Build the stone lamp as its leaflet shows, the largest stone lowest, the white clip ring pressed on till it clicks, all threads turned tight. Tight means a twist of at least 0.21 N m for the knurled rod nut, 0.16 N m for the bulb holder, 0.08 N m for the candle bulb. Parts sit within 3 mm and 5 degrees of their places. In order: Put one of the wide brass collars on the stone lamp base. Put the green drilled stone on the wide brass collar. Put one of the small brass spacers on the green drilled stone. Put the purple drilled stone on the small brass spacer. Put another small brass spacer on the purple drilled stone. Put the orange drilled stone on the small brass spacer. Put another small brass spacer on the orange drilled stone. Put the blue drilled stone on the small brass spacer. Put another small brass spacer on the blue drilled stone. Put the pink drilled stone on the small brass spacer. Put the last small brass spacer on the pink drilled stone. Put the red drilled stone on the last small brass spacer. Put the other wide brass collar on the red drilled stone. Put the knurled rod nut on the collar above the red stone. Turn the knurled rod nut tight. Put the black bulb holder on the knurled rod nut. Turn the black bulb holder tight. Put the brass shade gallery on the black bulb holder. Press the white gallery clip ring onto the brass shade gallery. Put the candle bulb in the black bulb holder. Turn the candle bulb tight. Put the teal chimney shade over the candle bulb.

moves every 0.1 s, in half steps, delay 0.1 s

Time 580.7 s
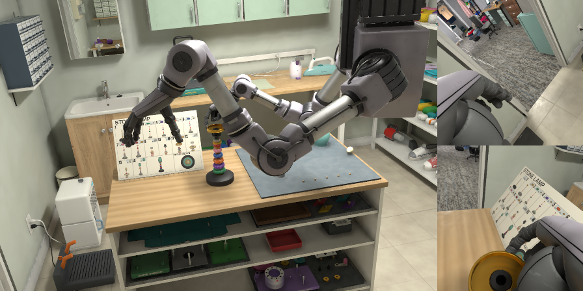C524 R484657658483593466415503552053t515499625i524588625m505545563r488542556l472540551e584644635 L450590473500600500598500480096t515512623i526395624m505394625r484394622l460398603e520606471

R500530500t502509501i499491500r500501500
R502526499t501503500i500497500
R500512500t500499500i500500501r500499500
Ri500501501r500499500
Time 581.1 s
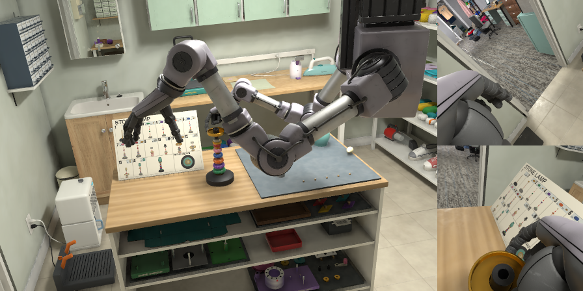C524 R484661658483593466415503552053t516499625i524588625m505545563r488543556l472540551e585645634 L450590473500600500598500480096t515512623i526395624m505394625r484394622l460398603e520606471

Rt500499500
Rt500499500i500501500
Rt500497500i500503500
hold
R503498507i500504500m500499503r500499502l500499502
R511492524t500501500i500504500m500499507r500499505l500499504
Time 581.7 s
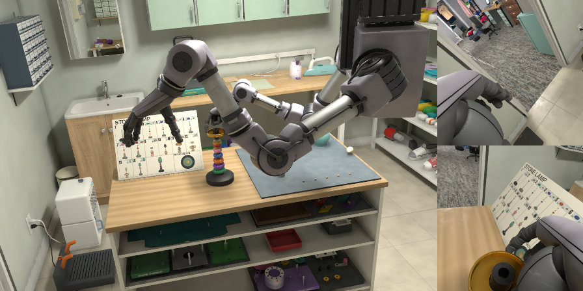C524 R484662658483593466415503552059t515495624i525592626m505545563r488542556l472540551e585645634 L450590473500600500598500480096t515512623i526395624m505394625r484394622l460398603e520606471

R523490540t500503500i500498500m500499511r500499510l501498508
R540494548500502500500t500507500i500494498
R557512537t500509499i499490493
R577540513t500510494i499490490
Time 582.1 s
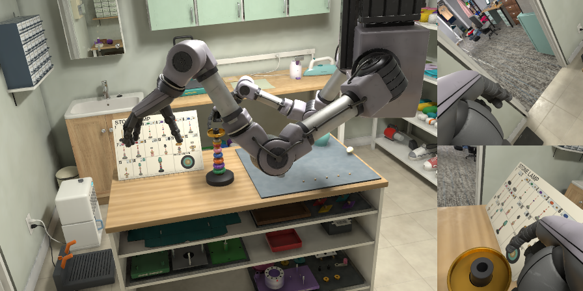C524 R489660665482593467415503553055t515497624i525591626m505543573r489540564l473538558e591644642 L450590473500600500598500480096t515512623i526395624m505394625r484394622l460398603e520606471

R591562491497502499500t500511489i499491487
R597572481t500510485i500496493
R597570481500502500500t500505492i500496494
R597572481500502500500t500504494
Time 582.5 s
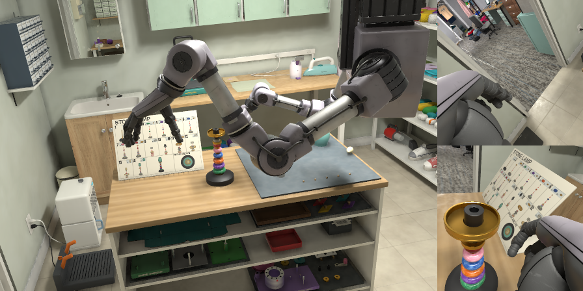C524 R508672665482592466416504554035t515512614i524579613m505544574r489540566l473538560e614646647 L450590473500600500598500480096t515512623i526395624m505394625r484394622l460398603e520606471

R602574481t500501501i500498499
R600574482500502500500t500500499i500500499
R598572483500504500500t500501500
R597572481t500503499i500497499m500500499r500500499l500500499
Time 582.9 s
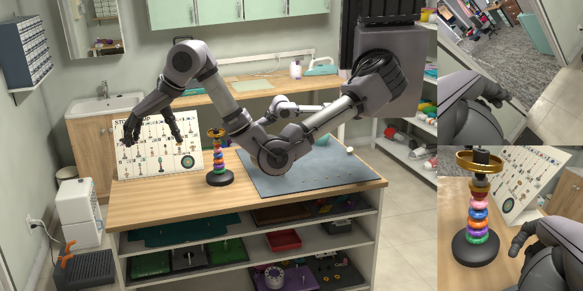C524 R529687661482593467417503555031t515515611i524577610m505544574r489540566l473538560e639643647 L450590473500600500598500480096t515512623i526395624m505394625r484394622l460398603e520606471

R597570481499502498500t500500499i500499500m500500501r500499500l500499500
R591566482499502498500t500500499i500499500m500500501l500499500
R573556486t500500499i500501500m500500501r500500501l500500501
R555542490l500501500
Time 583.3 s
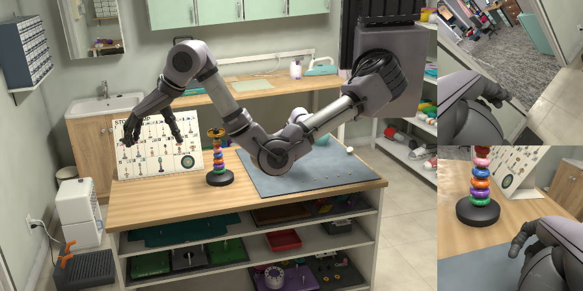C524 R549701657482593467418504557029t515516609i524576610m505544574r489540566l473537559e656638642 L450590473500600500598500480096t515512623i526395624m505394625r484394622l460398603e520606471

R532524494
R514510498
hold
hold
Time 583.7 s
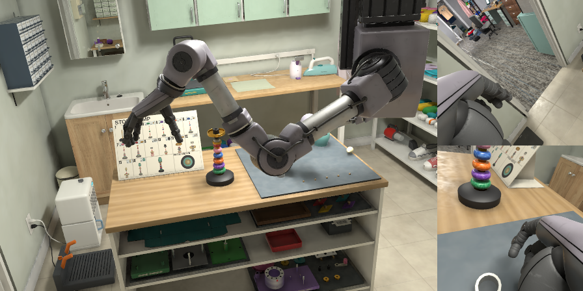C524 R557708655482593467418504557029t516516609i524576610m505544575r489540566l473538559e662636639 L450590473500600500598500480096t515512623i526395624m505394625r484394622l460398603e520606471

R495512494
R489526485500502500500
R486538480
R489542481
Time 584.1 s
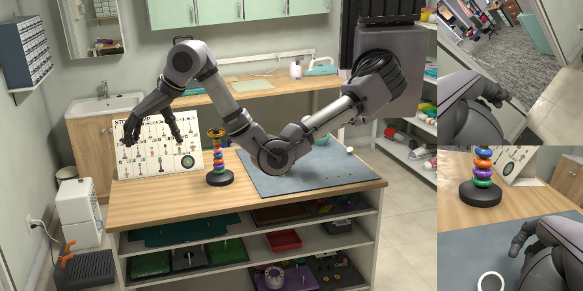C524 R556710654482593467418504557029t516516609i524576610m505544575r489540566l473538559e660639636 L450590473500600500598500480096t515512623i526395624m505394625r484394622l460398603e521606471

R491540486
R494534492
R499520498
R500508500t500504500i500498500
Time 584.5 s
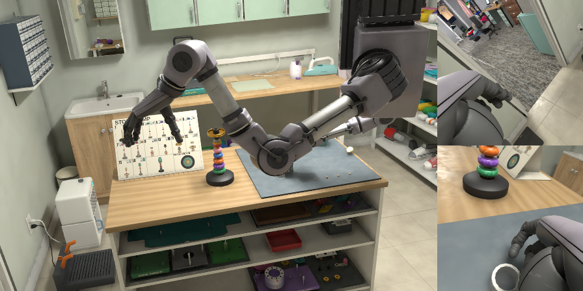C524 R554719651482593467418504558029t516516609i524576610m505544575r489540566l473538559e655644628 L450590473500600500598500480096t515512623i526395624m505394625r484394622l460398603e521606471

R501504502t500507500i500495500
R500504500
Ri500495500
Rt500501500i500498500
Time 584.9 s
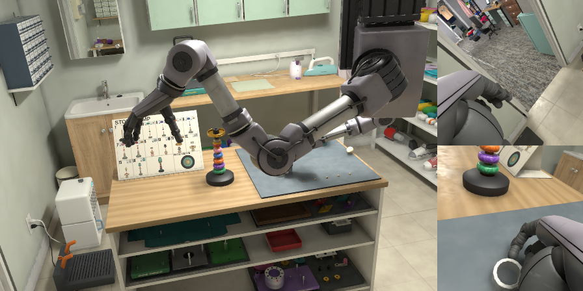C524 R554720651481593467418504558022t516522609i523572610m505544575r489540566l473538559e655645628 L450590473500600500598500480096t515512623i526395624m505394625r484394622l460398603e520606471

Rt500500499i500497499m500500499r500500499
Rt500504498i499494497m500500497r500500497l500500497
Rt501507497i500491496
Ri500493497m500500497r500500497
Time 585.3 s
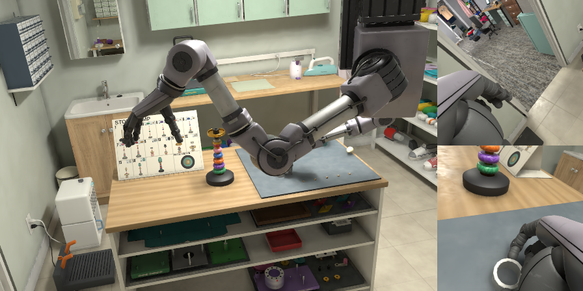C524 R554720651481593467418504558021t515522608i523570609m505544574r489540565l473538559e655645628 L450590473500600500598500480096t515512623i526395624m505394625r484394622l460398603e520606471

R500496500t501509498i499492498m500500497r500500497l500500498
R500478500m500500497r500500497l500500498
R498454501m500500497r500500497l500500498
R486426502505494502500m500500497r500500497l500500498
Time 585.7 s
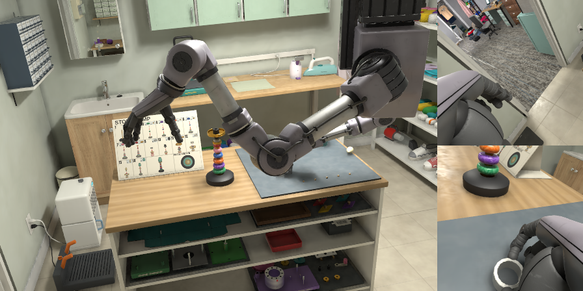C524 R554718651482593467418504558019t515523608i523570609m505544570r489540561l473538556e656644628 L450590473500600500598500480096t515512623i526395624m505394625r484394622l460398603e520606471

R468408502509488505500
R453394502512484507500t502508498i499491497m500500497r500501497l500501498
R442386503516480510500
R435384504516482510500m500500497l500501498
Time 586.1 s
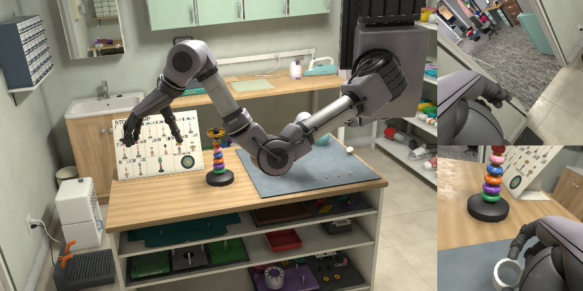C524 R548700652481594472415498552019t515523608i523570609m505544566r488541558l473538553e657640636 L450590473500600500598500480096t515512623i526395624m505394625r484394622l460398603e520606471

R435390504514486511500m500501498r500501499
R431392504514490511500
R426396506512494512500m500501499r500501499l500501499
R419402507506500513500
